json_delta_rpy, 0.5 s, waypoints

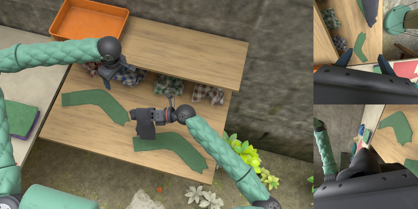R 629 -59 275, -12 93 -34, 54 -23 -81, 5. L 671 53 458, 0 0 -100, -93 36 0, 75. Base. Camera -19 -317 1705, 45 12 -89, 28 -96 1

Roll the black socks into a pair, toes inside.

{"right": {"position": {"x": -0.5, "y": 3.6, "z": -8.8}, "rotation": {"roll": -5.1, "pitch": 14.5, "yaw": -5.9}, "grip": 0.00}, "left": {"position": {"x": 0.1, "y": 0.1, "z": -0.1}, "rotation": {"roll": 0.0, "pitch": 0.0, "yaw": 0.1}}}
